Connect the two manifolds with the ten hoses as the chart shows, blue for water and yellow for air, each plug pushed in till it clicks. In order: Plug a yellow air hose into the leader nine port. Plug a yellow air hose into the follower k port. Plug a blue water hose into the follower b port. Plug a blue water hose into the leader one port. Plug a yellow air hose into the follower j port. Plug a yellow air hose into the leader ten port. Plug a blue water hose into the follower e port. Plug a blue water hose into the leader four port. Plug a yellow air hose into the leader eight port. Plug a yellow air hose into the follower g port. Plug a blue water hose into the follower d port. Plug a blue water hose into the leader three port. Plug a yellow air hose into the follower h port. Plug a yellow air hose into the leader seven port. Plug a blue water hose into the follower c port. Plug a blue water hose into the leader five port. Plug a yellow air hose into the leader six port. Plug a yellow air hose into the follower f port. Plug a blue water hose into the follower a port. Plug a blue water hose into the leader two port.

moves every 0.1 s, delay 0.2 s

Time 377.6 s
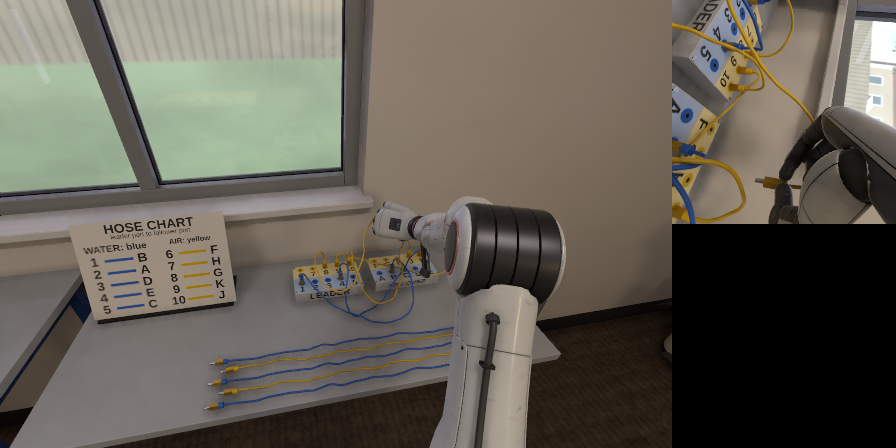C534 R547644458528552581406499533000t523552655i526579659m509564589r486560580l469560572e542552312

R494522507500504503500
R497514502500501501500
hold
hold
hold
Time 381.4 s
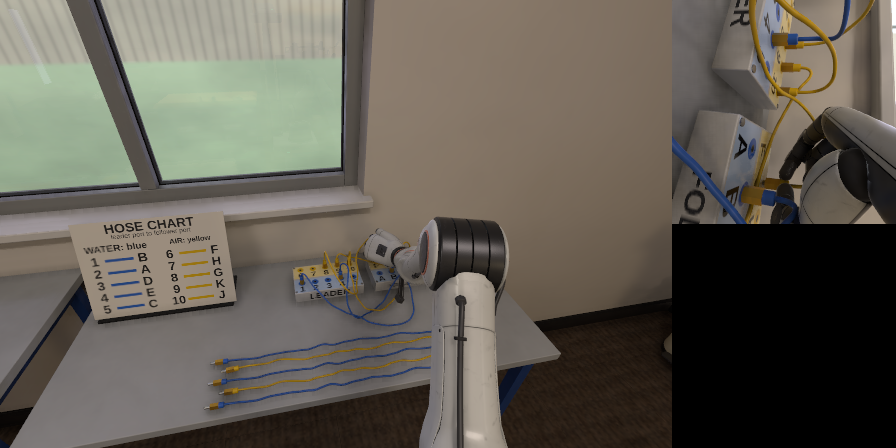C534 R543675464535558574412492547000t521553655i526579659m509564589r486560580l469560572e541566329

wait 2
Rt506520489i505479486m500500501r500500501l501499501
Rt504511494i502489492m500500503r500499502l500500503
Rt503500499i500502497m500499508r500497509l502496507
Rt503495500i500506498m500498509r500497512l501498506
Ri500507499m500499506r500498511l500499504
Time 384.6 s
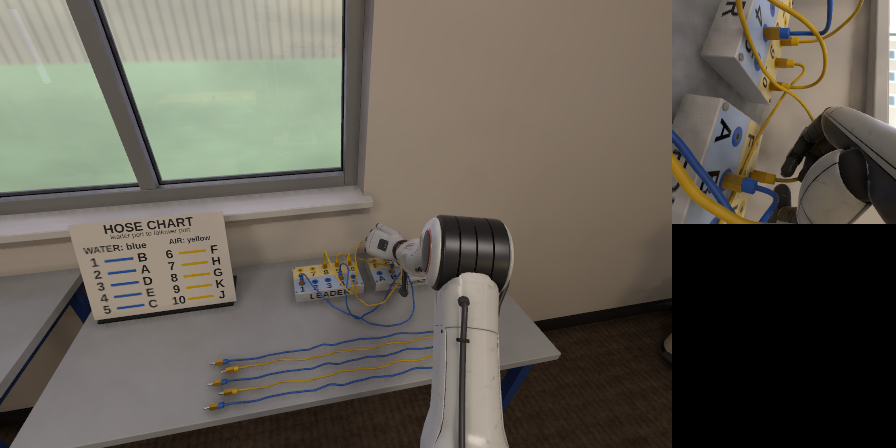C534 R544670465535556575411496545000t524551655i525583657m509562606r486557594l470555585e541565327

Rt500503500i501494500
Rt500504499i501494499
Rt500504500i500494499
R500500499t500505499i500494498
R500502499t500505499i500499499
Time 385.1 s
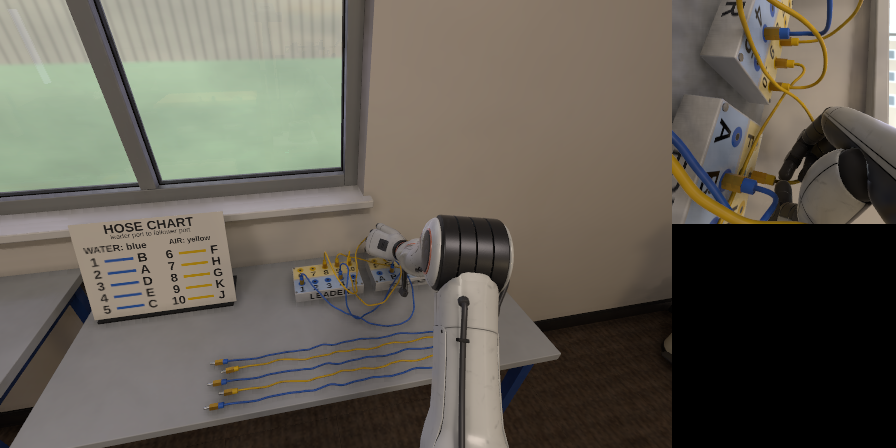C534 R544670465535556575411496545000t524555655i526577658m509562606r486557594l470555585e541565327

R500504498t501506496i501493496m500500499r500500498l500500499
R500506498t502513492i503485491m500500496r500500496l500501497
R500509497t504520488i505478487m500499495r500500496l501501496
R500511496t504521488i505479487m500500495r500500496l501501496
R500513495m500500495r500500496l501501496
R500513497m500500496r500500496l501501497
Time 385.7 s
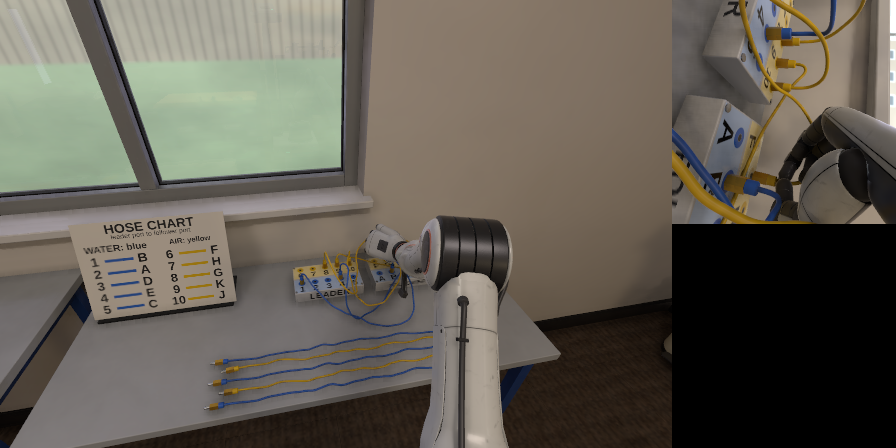C534 R544671466535556575411496545000t524557654i527575656m509562602r486557591l470556582e541565328

R500513499m500500496r500501496l500501497
R501511499m500500496r500501496l500501497
R502512498m500500496r499501496l500501497
R502513497m500500496r499501496l500501497
R502513496m500501496
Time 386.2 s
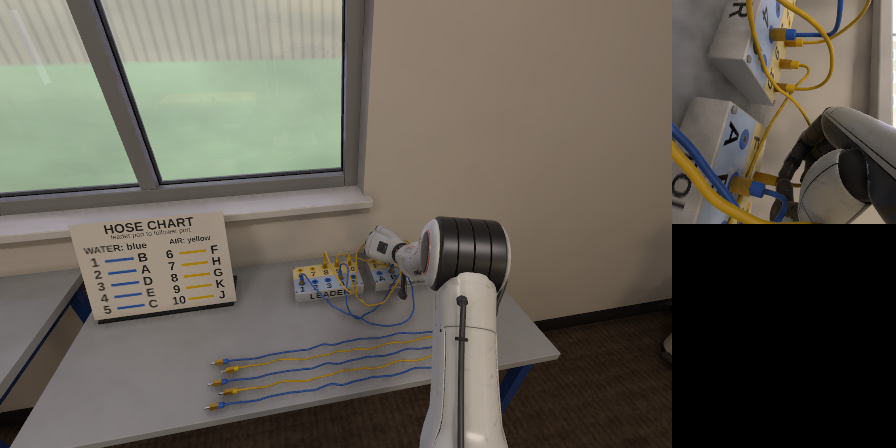C534 R544672466535556575411496545000t524557655i527575656m509562595r487558585l470558576e541566328

R501514496r500502498l500501498
R500513496m500502498r500502498
R500508498
R500504499r499502499
R501503499
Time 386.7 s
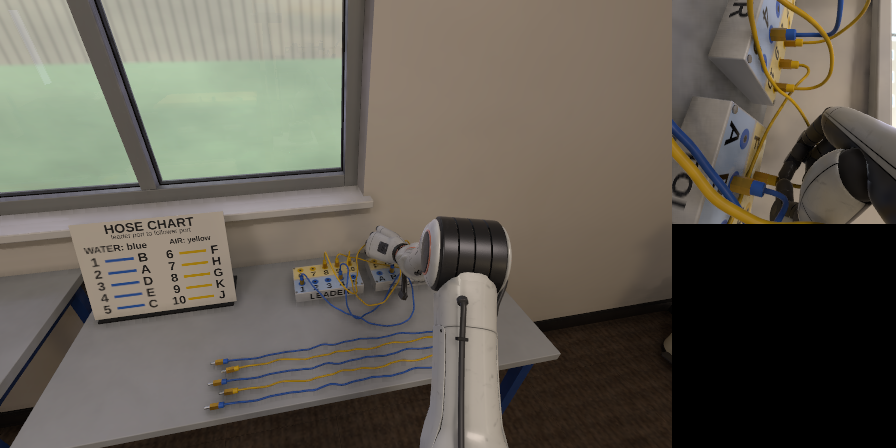C534 R544672466535555576411495545000t523557655i527575656m509564590r486560580l469559572e541566328

hold
hold
hold
R500501498t504517490i504484490m500499502r500499501l501499501
R500499498t502505495i501497495m499501505r500499502l501498505
R498496495t501491499i499510499m499498512r500498507l501497509
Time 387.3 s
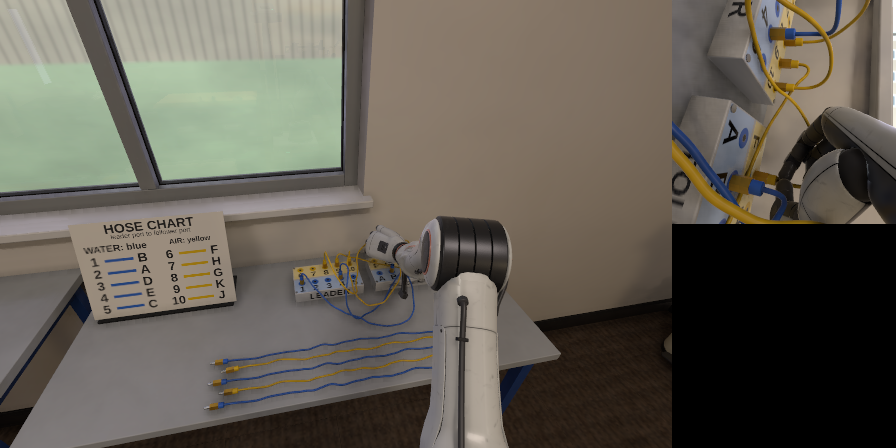C534 R544672465535556575411496545000t523557655i527575656m509564589r486561580l469560572e541566328

R496492491t501487501i498514501m500498513r500497511l501497510
R493484484t501487502i498513502r500498510
R491478480t500494501i499506501m500499505r500498505
R491477479501499499500m500500503r500500502l500500501
R492478480501497498500r500500501l500500501
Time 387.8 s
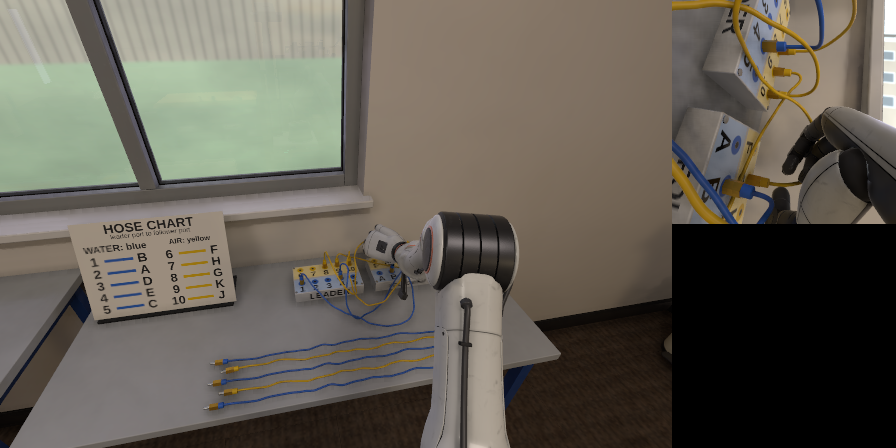C534 R543669461535556575411496544008t525545655i525588657m509562603r486558591l470555583e540562324

R495477479502492496500m500501500
R498474478503486494500
R504475477503484493500
R509478478502484493500
R513482479501484492500
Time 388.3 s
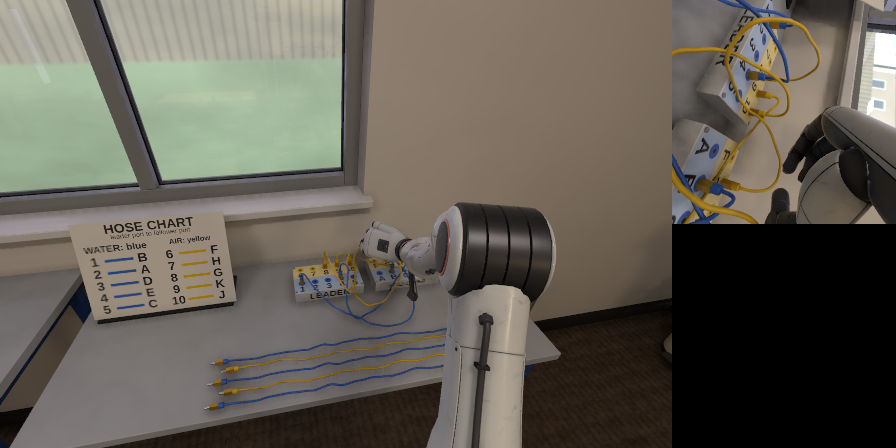C534 R539654449527550583405502530011t524544655i525590657m509562605r486557594l470555585e540552312

R516486479500484492500
R518490479498484492500
R518493479497485491500
R517496480496485490500
R516497481495485490500
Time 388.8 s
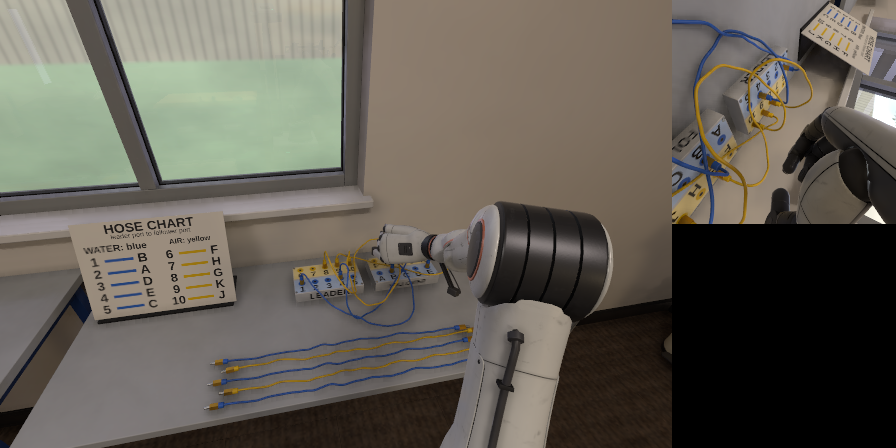C534 R546646438509546589401517501011t524544655i525590657m509562605r486557594l470555585e545547304

R515498483494486491500
R514499483494486490500
R514500483493487489500
R514499484492488489500
R513499485492488489500
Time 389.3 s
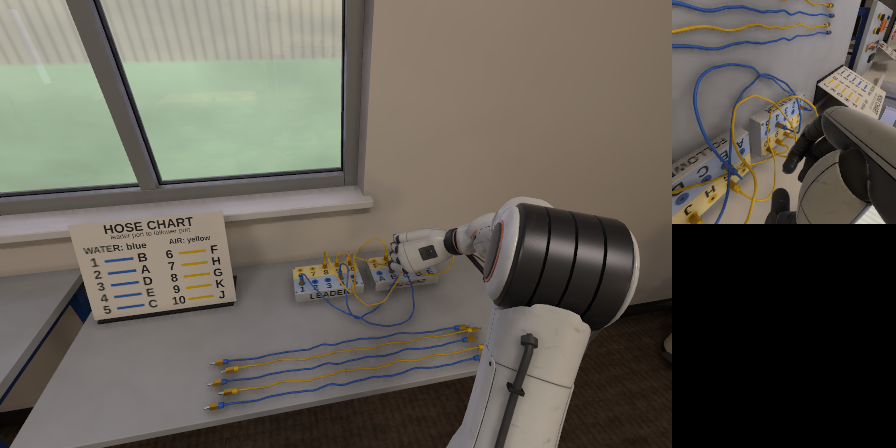C534 R553646427494552585410534473011t524544655i525590657m509562605r486557594l470555585e548547302

R512500486492488489500
R512500486491489488500
R511500486490489488500
R511501486490490488500
R511502486490491487500
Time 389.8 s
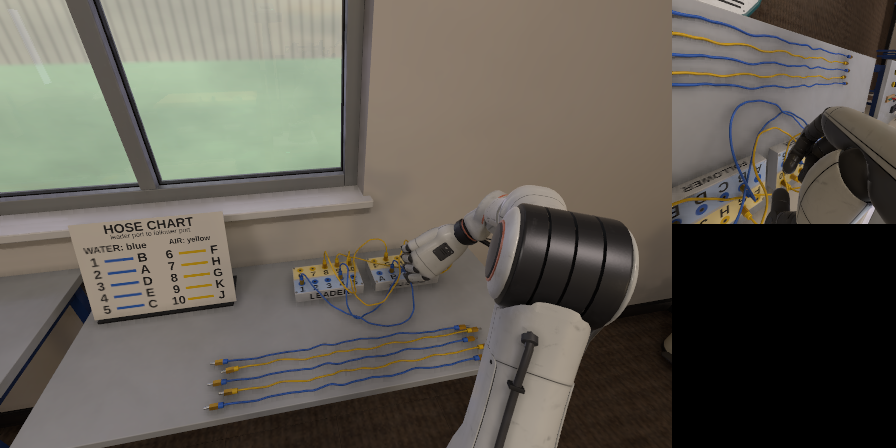C534 R559646419488566575427546449011t524544655i525590657m509562605r486557594l470555585e549547302

R511502486490491487500
R510503487489491487500
R510505487488492487500
R510506488488493487500
R509507488488493487500
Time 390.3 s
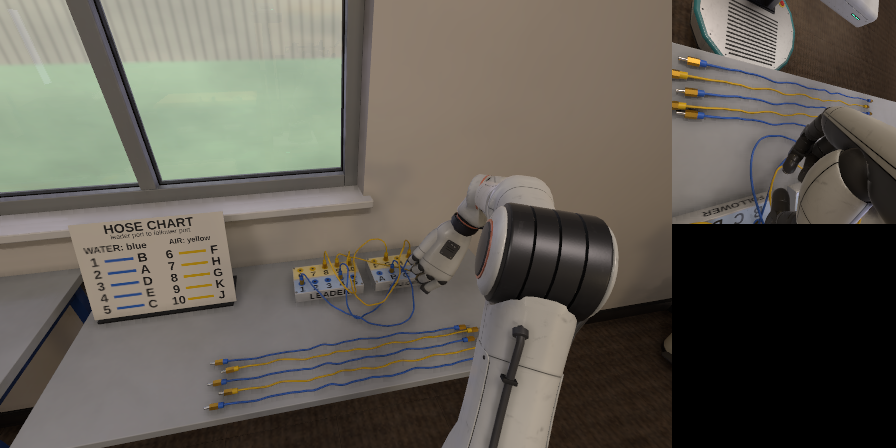C534 R565649410493580559450548428011t524544655i525590657m509562605r486557594l470555585e548549305

R509509489488493487500
R508511490488494487500
R507512491488494486500
R506513491488494486500
R506514492488494487500
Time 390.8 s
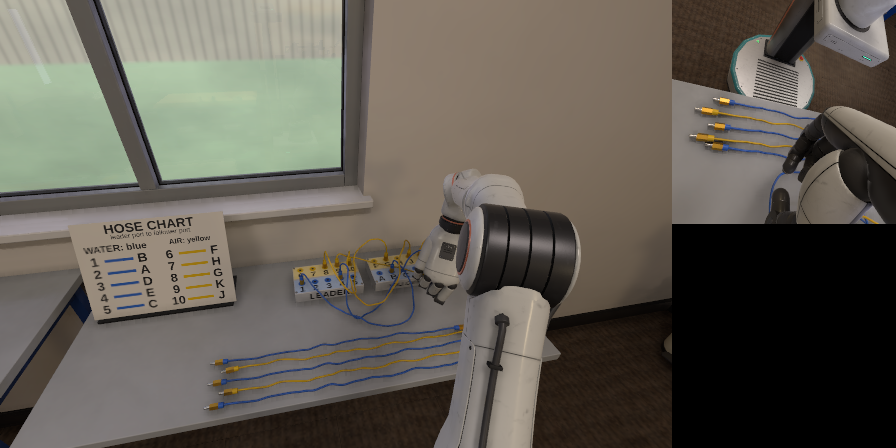C534 R571654404506591541471541413011t524544655i525590657m509562605r486557594l470555585e546552312

R506515493488494487500
R505515494488494486500
R504516494488495486500
R505517494489495486500
R505518495489494486500
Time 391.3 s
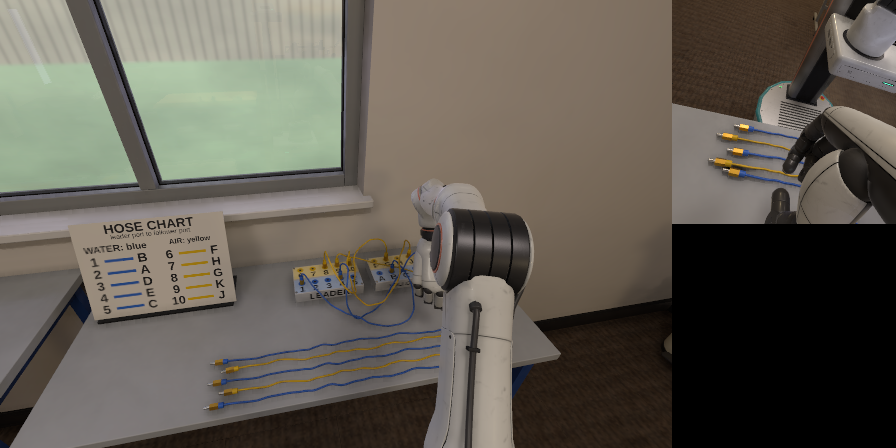C534 R575662399525594522490525404011t524544655i525590657m509562605r486557594l470555585e542559321

R505519495489495486500
R505520495489495485500
R506520496490495486500
R507520497493496490500
R508519498497498495500
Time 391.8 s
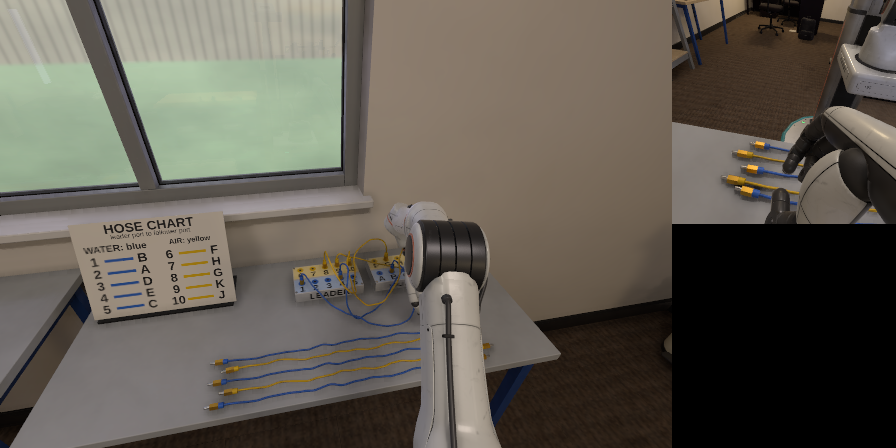C534 R579672396547588507504505400011t524544655i525590657m509562605r486557594l470555585e537569331

R506511499499500498500
hold
hold
hold
R500507499500498500500
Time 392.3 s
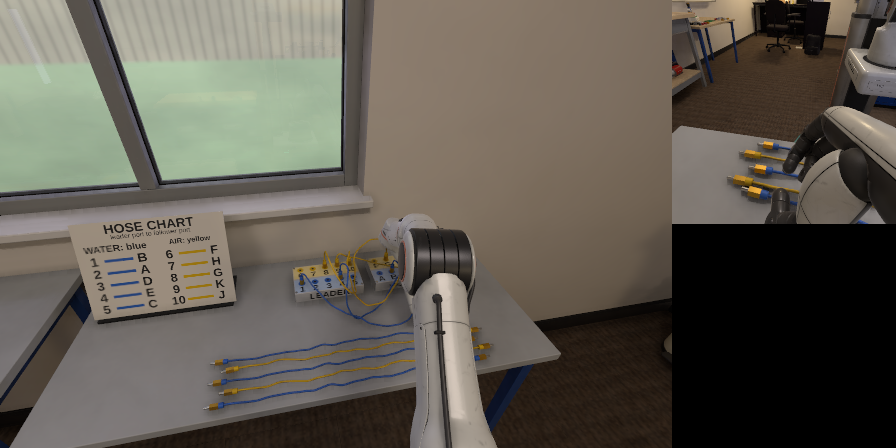C534 R582679395553585503507500400011t524544655i525590657m509562605r486557594l470555585e536576336

R500514500500497500500
R503517500500498500500
R506516500501498500500
R508515500
R508513500
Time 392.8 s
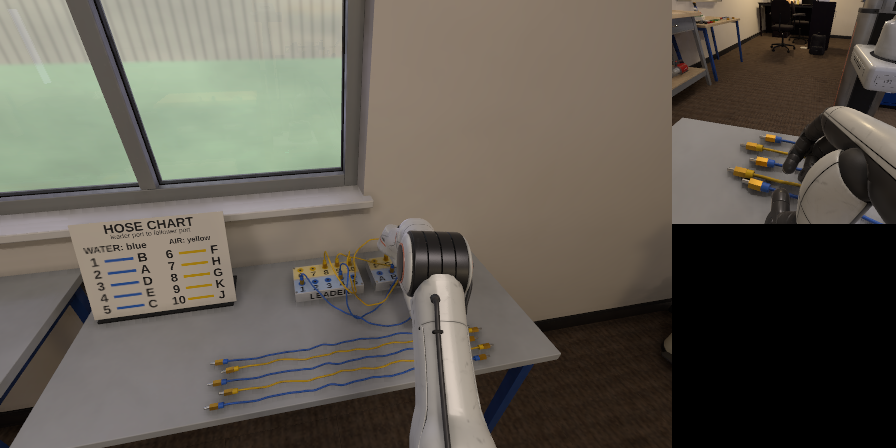C534 R582684395553585505510500400011t524544655i525590657m509562605r486557594l470555585e536578337

R506510500
R503507499
R504504499
R506502500
R508500500
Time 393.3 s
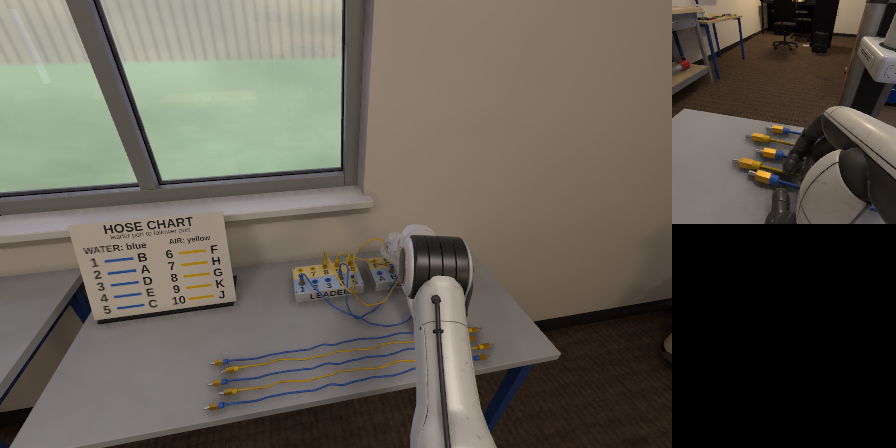C534 R586691396553585506511500401011t524544655i525590657m509562605r486557594l470555585e537582339

R507499500
R505499500
Ri500499500
hold
hold
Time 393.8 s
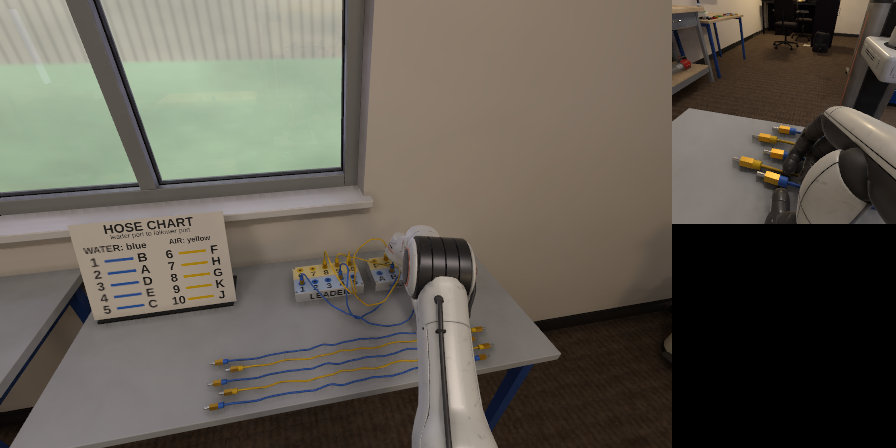C534 R589691396552585506511500401011t524544655i525589656m509562605r486557594l470555585e539583340

Rt500505500i501495500
hold
Ri501495500
Rt500503500i500495500
Ri500495500
Rt500503500i500495500
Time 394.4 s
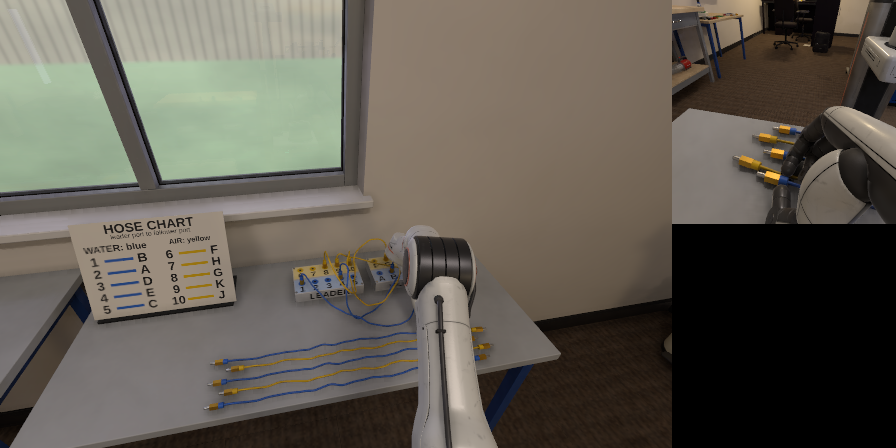C534 R589691396553585506511500401003t525548655i526584656m509562605r486557594l470555585e539582340

Rt500504500i501495500
Rt500504500i501495500
Rt500500499i500499499
Rt501509496i501491495m500500498r500500498l501501498
Rt502517491i503483490m500499495r500500496l501501496
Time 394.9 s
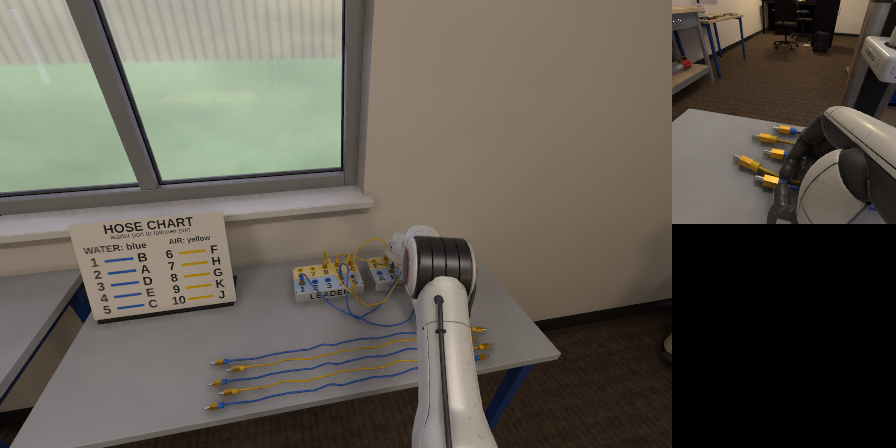C534 R589691396553585506511500401000t524551655i526579658m509562605r486557594l470555585e539582340

Rt503523488i505478487r500500496
R500498499m500500495r500500496l501501496
R500494499m500500495r500500496l501501497
R500491499t503523487i505478486r500501496l501501497
R500489499m500500496r500501496l500501497
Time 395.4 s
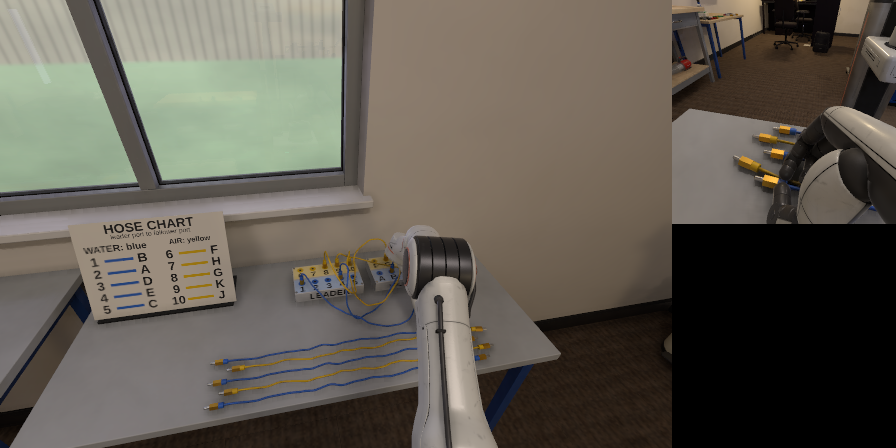C534 R589691396553585506511500401000t524551655i526578658m509561600r486557589l470556580e539582339

R500486499m500500496r500501496l500501497
R500482499
R500480499m500501496r500501496l500501497
R500481499
R500485500
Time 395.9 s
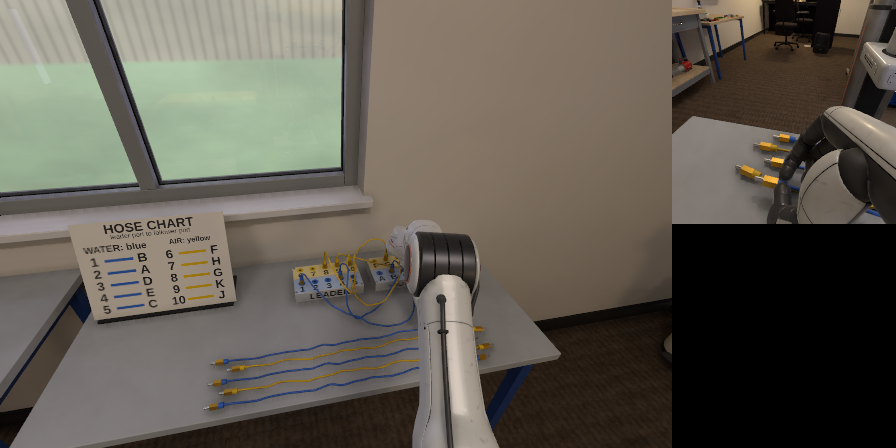C534 R589684396552585506511500401000t524551656i526578658m509561593r486558583l470558575e538578337

Rm500502498r499502499l500500499
hold
hold
R500499499
hold
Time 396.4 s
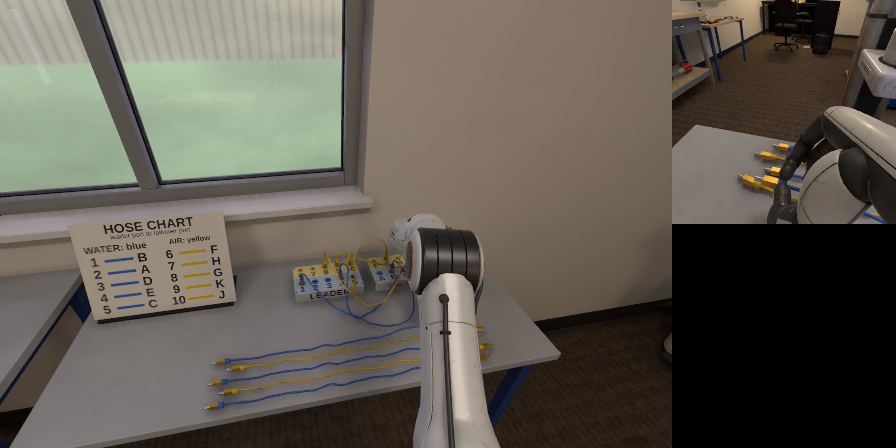C534 R589679396552585506511500401000t524551656i526578658m509564589r486560580l469559573e538576336

R500492499500499500500
R499481501500497500500
R499475502499493500500
R499477502497487501500
R499481502496484501500
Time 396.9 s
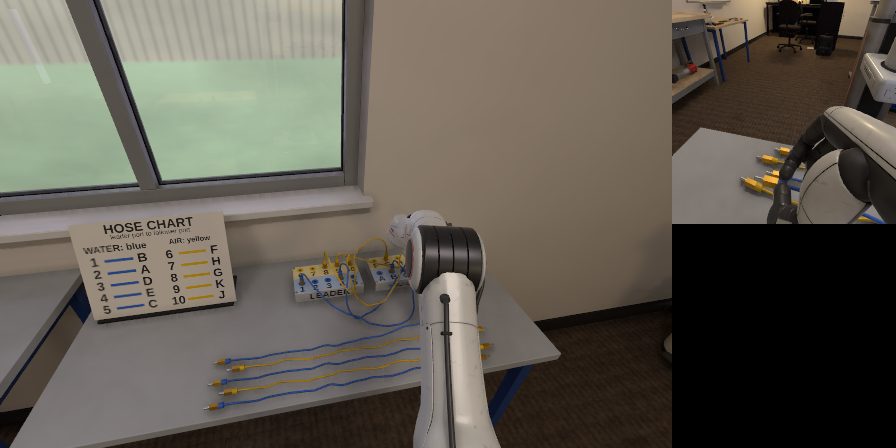C534 R589674397552585508514500401000t524551656i526578658m509564589r486560580l469559573e538574334

R499482502496483500500
R499483503495483500500
R498483503495483500500
R499484503495483500500
R499484503495483500500
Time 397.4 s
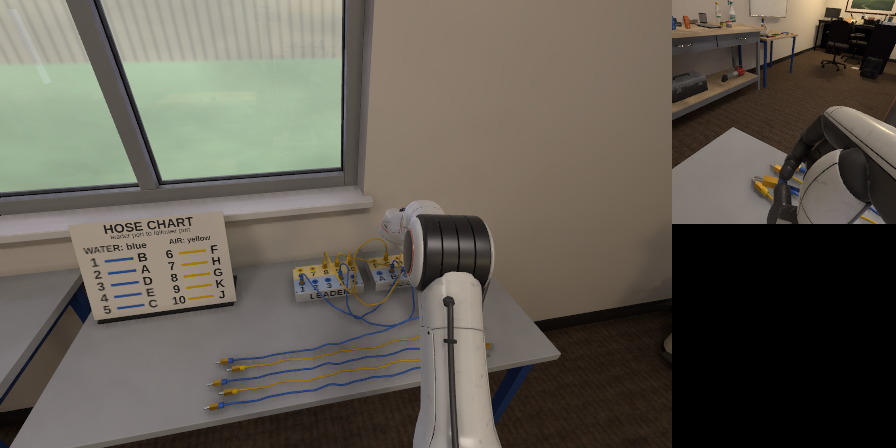C534 R588664399547587516544493411000t524551656i526578658m509564589r486560580l469559573e535564327

R498485503495483499500
R498485504495483499500
R499486504494483499500
R499486505494483498500
R498487505494484498500
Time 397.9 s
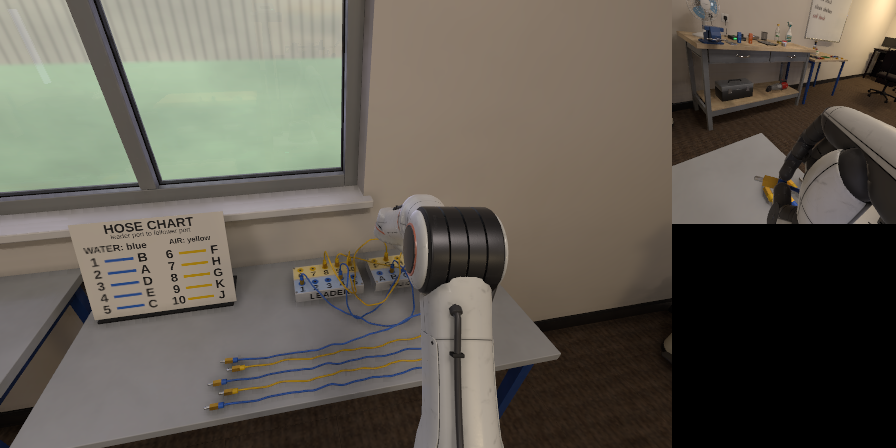C534 R587656402541589522571484431000t524551656i526578658m509564589r486560580l469559573e532556318

R498487506494484498500
R498487506494484498500
R498488507494483498500
R497489507494483498500
R497490508493484497500
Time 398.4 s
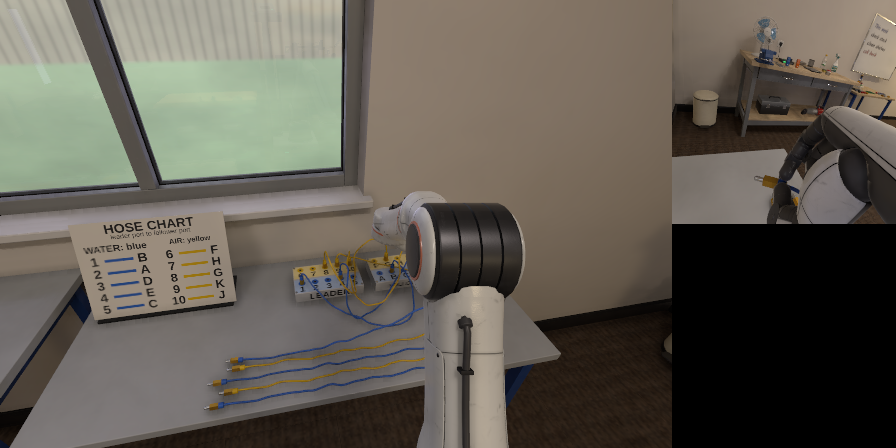C534 R586650405537590523586475456000t524551656i526578658m509564589r486560580l469559573e531551311

R497491509493484496500
R497492510493484496500
R496493510493484496500
R496494510493484496500
R496495510493485496500
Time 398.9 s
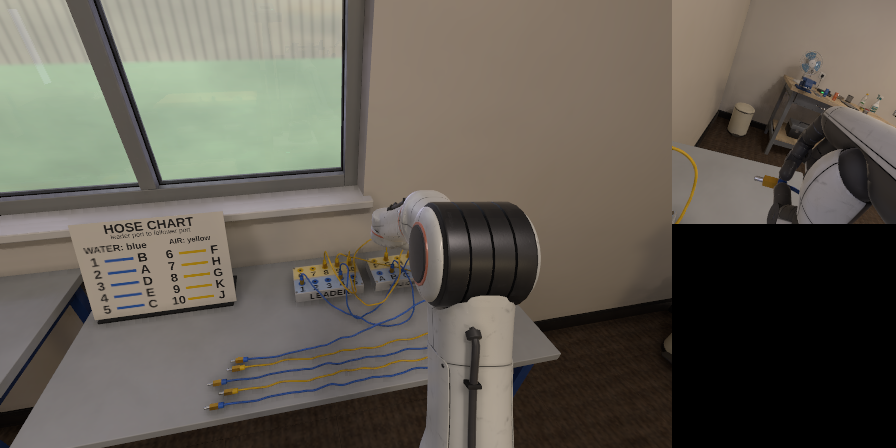C534 R584645411536591521593465492000t524551656i526578658m509564589r486560580l469559573e531547306

R496495511492485496500
R496496511492485495500
R496497511493485495500
R495498511493485495500
R496498511492485494500
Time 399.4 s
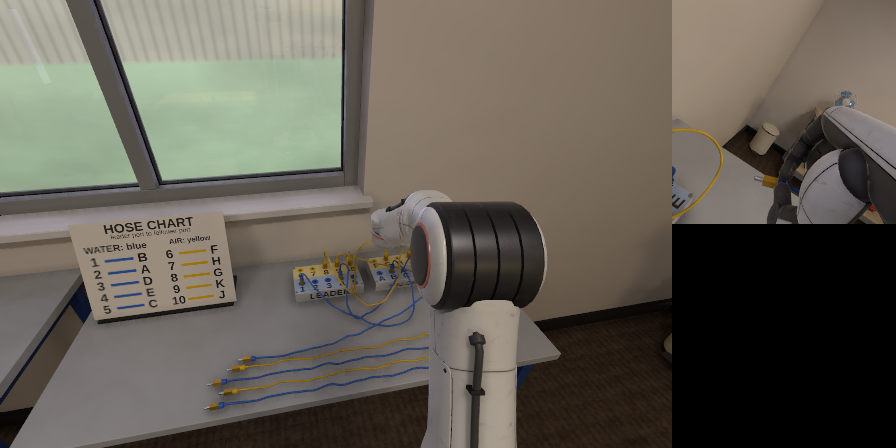C534 R581643417538591517587458525000t524551656i526578658m509564589r486560580l469559573e531546304

R496498511492485494500
R496499511492485494500
R495499511493485494500
R495499512493486494500
R496499512493486493500
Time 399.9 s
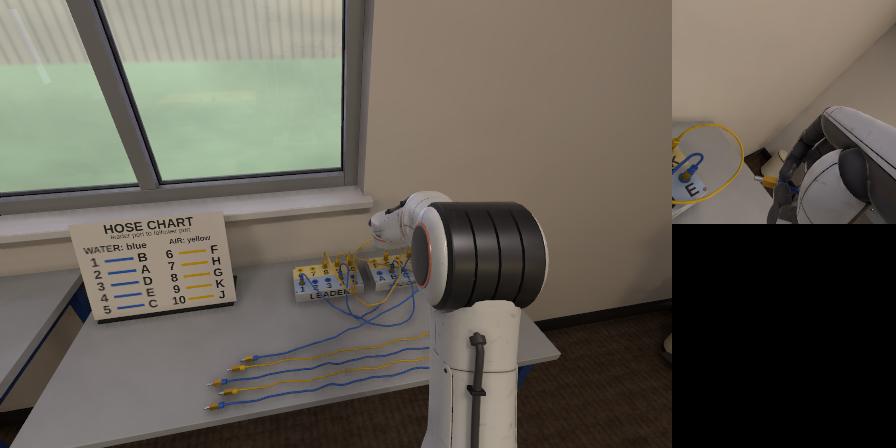C534 R579642423544589514573456552000t524551656i526578658m509564589r486560580l469559573e531546304

R496499512492485493500
R495499512492485493500
R495498512493486492500
R495499512493486492500
R495500512493486492500
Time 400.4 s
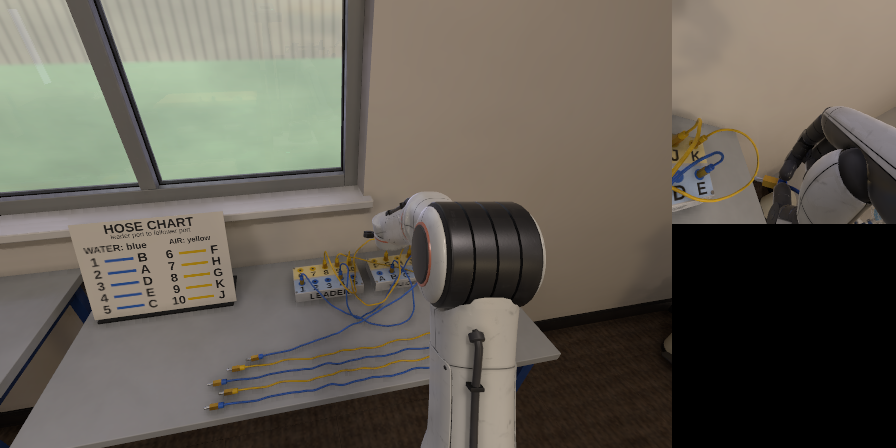C534 R577642431553584513546458578000t524551656i526578658m509564589r486560580l469559573e531547305

R495500512493486492500
R495501513493486492500
R495502513493486492500
R494502513493487492500
R494502513493487492500
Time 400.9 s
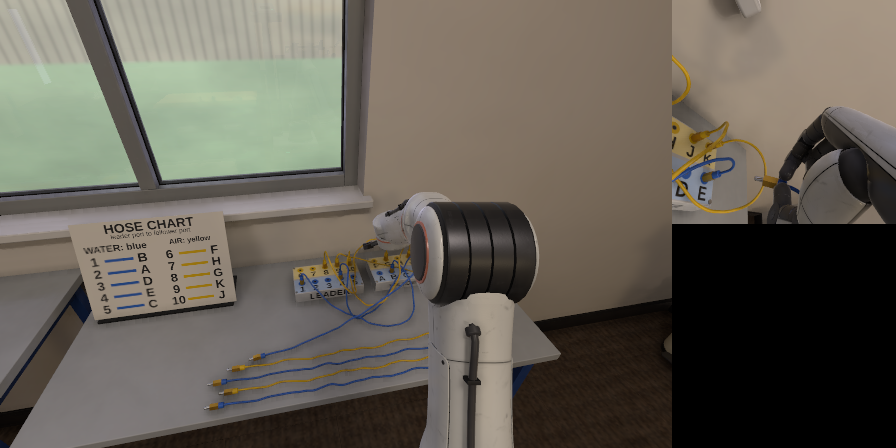C534 R574642438562577516520465592000t524551656i526578658m509564589r486560580l469559573e532548308

R494505513493486491500
R494507513493486491500
R494509513493486491500
R495512512493486491500
R496514510493487492500
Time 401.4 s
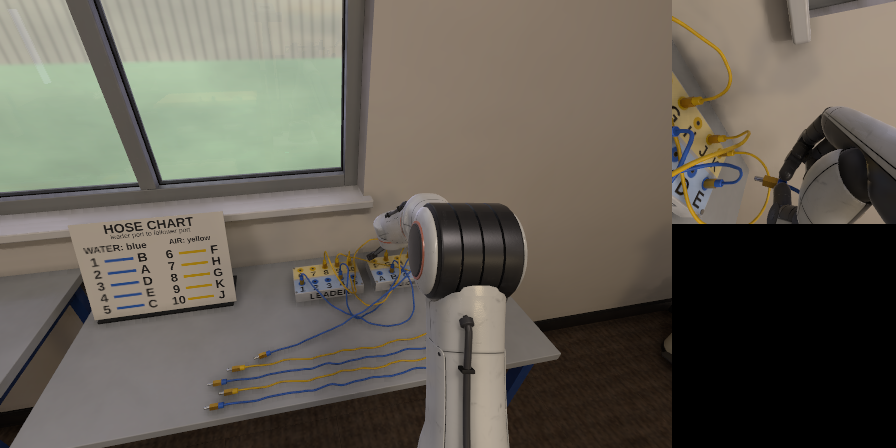C534 R571645447571567522488480597000t524551656i526578658m509564589r486560580l469559573e532551312

R497516507494490494500
R498518504497494497500
R499514502499497499500
hold
R500499499500500500500
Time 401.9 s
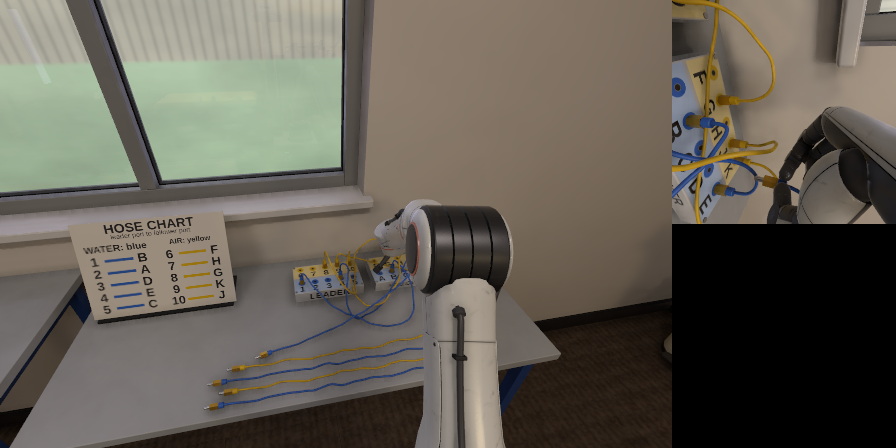C534 R569654452574561528469494595000t524551656i526578658m509564589r486560580l469559573e533555317

hold
hold
hold
hold
R500509499499500499500
R499519499499500498500
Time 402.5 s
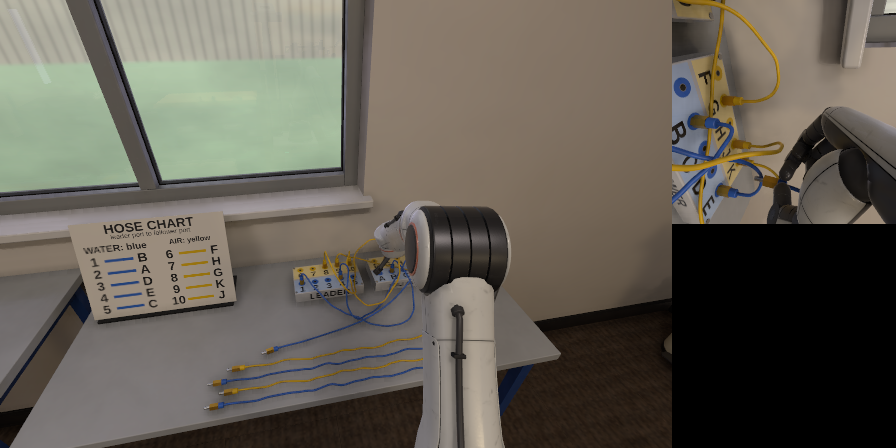C534 R569655452574561528469494595000t524551656i526578658m509564589r486560580l469559573e533556318

R499524500498500497500
R499523500498500497500
R499523499
R499522498500500499500
R500516499
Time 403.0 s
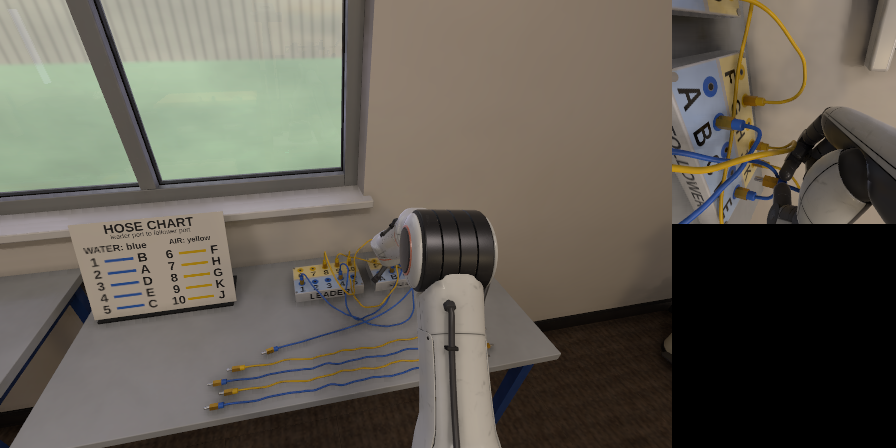C534 R569663452576559526469497595000t524551656i526578658m509564589r486560580l469559573e532560323

R500510499
R501506499
R501506498
hold
hold
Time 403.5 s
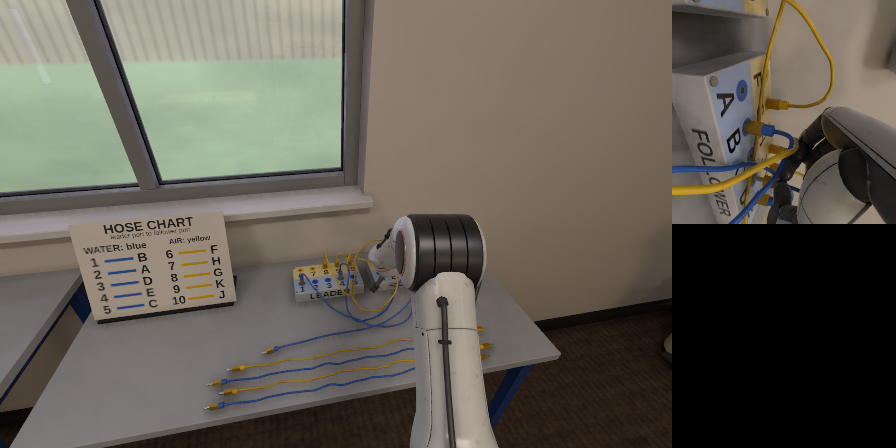C534 R569672452577558526469498595000t524551656i526578658m509564589r486560580l469559573e532564327

hold
R500500499
R500497499
R501497499
R502498499
R502500499
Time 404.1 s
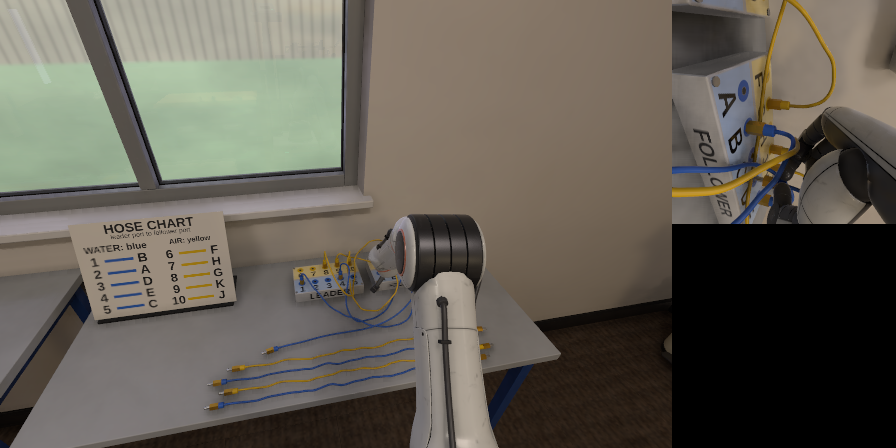C534 R569672452577558526469498595000t524551656i526578658m509564589r486560580l469559573e532564326

R501501500
R500502500
R501502499
R501501499
R500502499
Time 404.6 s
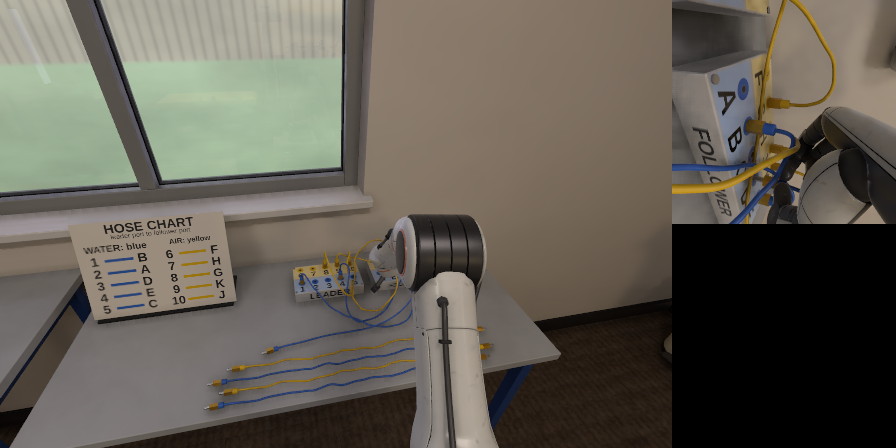C534 R569672452577558526469498595000t524551656i526578658m509564589r486560580l469559573e532564327

hold
hold
hold
R500504497501500497500
R498507497503500494500
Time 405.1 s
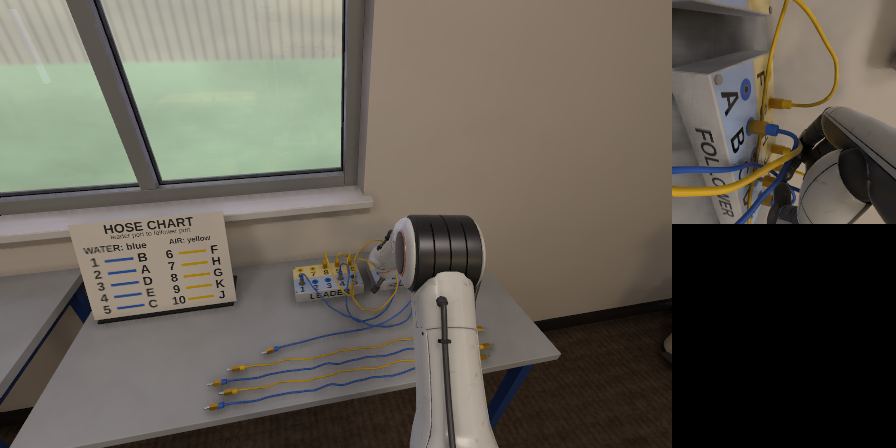C534 R569673453577558526469498595000t524551656i526578658m509564589r486560580l469559573e532564327

R498509497503500495500
R499511496
R500510497500500499500
R500511496500500499500
R500512495502500498500
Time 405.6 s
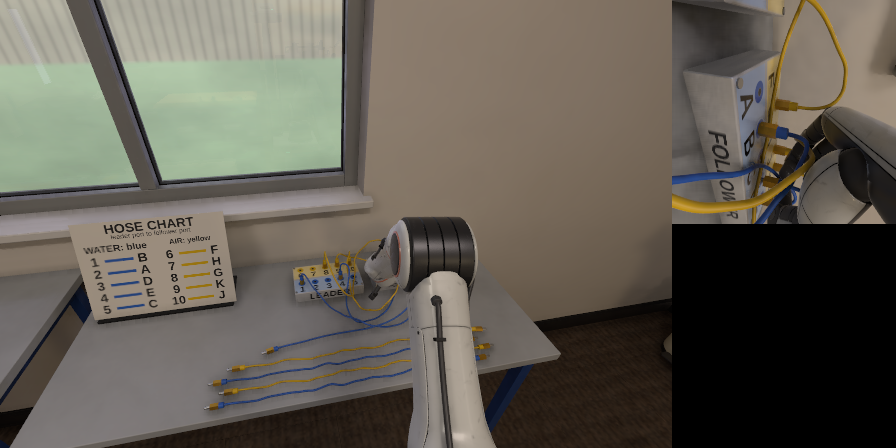C534 R569674452580552529469495595000t524552655i526578658m509564589r486560580l469559573e531566329

R500513495502500498500
R501513496498500500500
R502513498493500502500
R503512498493500503500
R503512498495499504500
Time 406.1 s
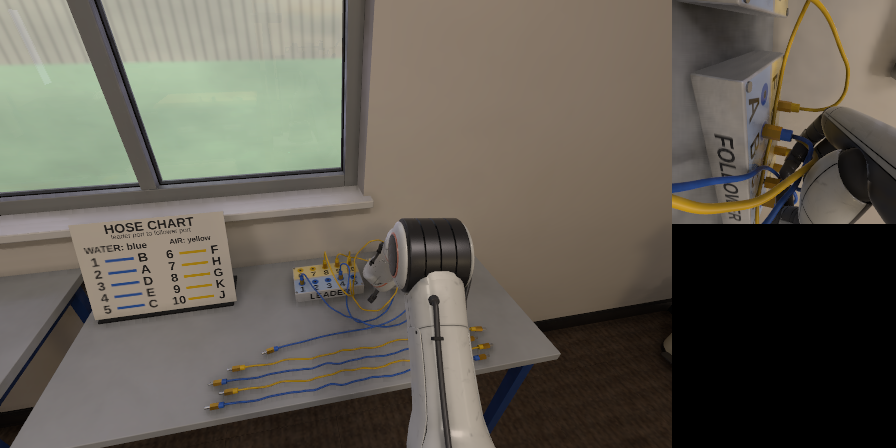C534 R568675453581551530469494595000t522552655i526579658m509564589r486560580l469559573e530567330

R503508497498499502500
R502505497500500498500
R502499498
R502495499
R502495499
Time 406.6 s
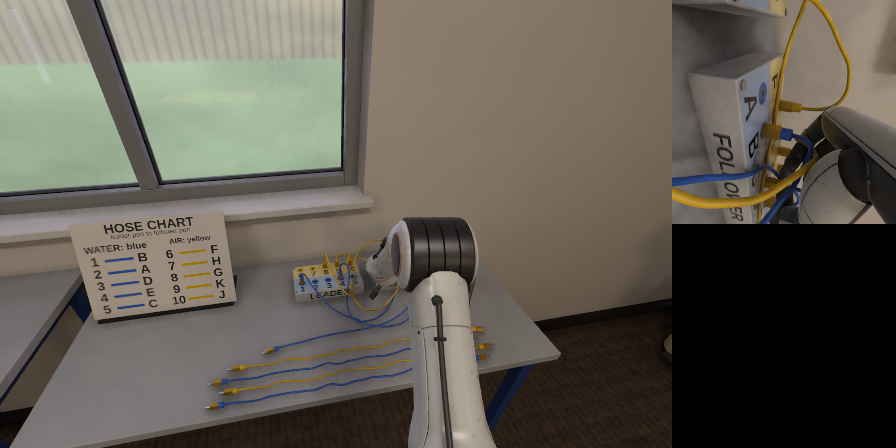C534 R568676452579554528469496595000t521552655i526579658m509564589r486560580l469559573e531566329

hold
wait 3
Rt503523487m500500501
Rt502516491i503487490m500498504r500499502l501499502
Rt500502496i500501496m500495508r500498505l501498507
Rt500494499i499510499m499500510r500497511l500498508
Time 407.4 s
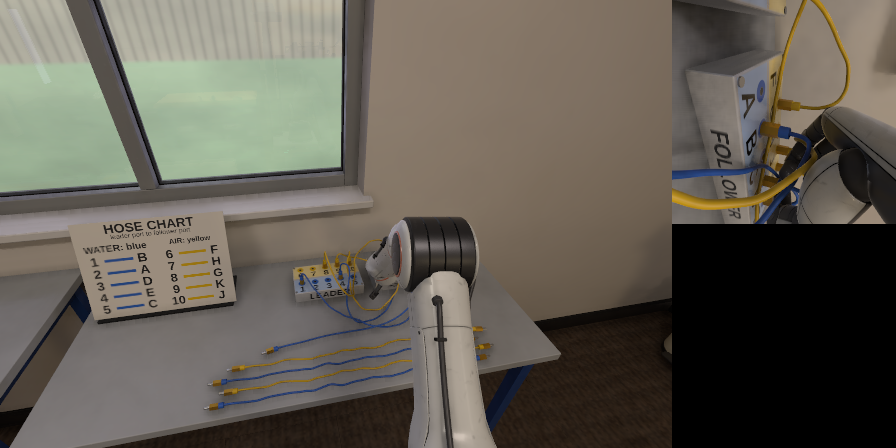C534 R569675452580554528469497595000t525551656i526578658m509564589r486560580l469559573e531566328

Rt499492500i499511500m499500507r500498507l500499505
Rt499492501i498511501m500500504l500500502
Rt500497500i499507500m500500503r500500503l501500502
Rm500500503
R499499499m500500503r500500503l501500502
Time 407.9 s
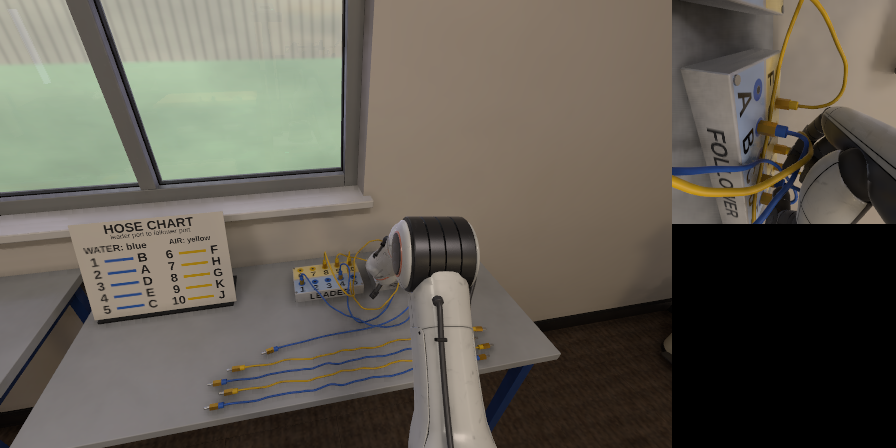C534 R569674452580554528469497595009t524545655i525589656m509562600r486557590l469557580e531566328

R496495498i500500501m500500503r500500502l500499502
R491491496i500498501m500500503
R484485493l501499501
R479481491i500497500
R477478491500500501500
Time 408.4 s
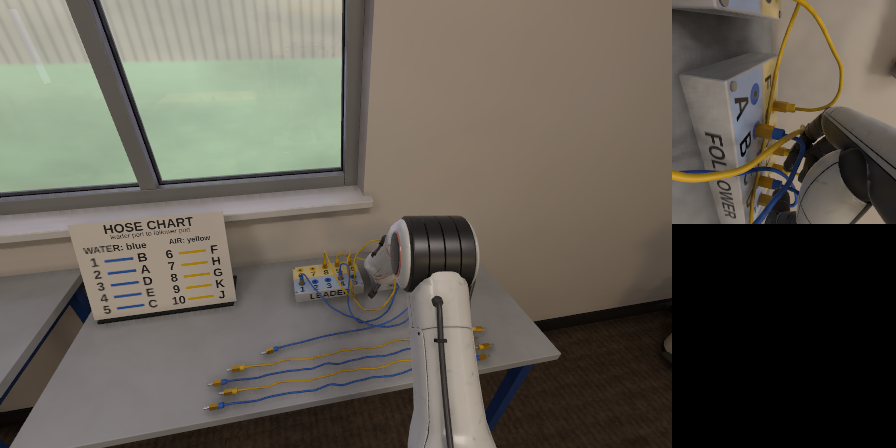C534 R568673452580554528469497595012t524544654i524593657m509561604r486557593l469556584e530565327

R477476490499500503500
R474470486497500507500i500498499
R470465482495500512500
R467466479494500514500
R467471477494500515500
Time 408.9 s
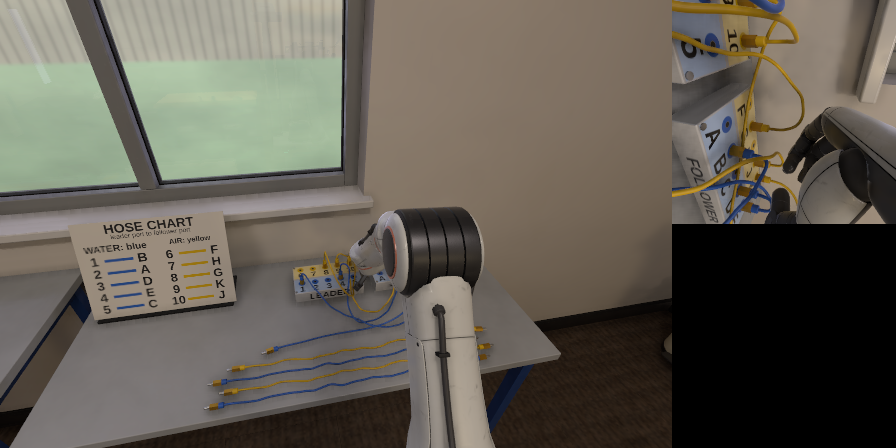C534 R554661446577558528468497595010t525544654i524590657m509561605r486557594l470555584e526555317

R466478474494500517500
R466483472494500517500
R466489472493500517500
R466493472493500518500
R467496473493500518500
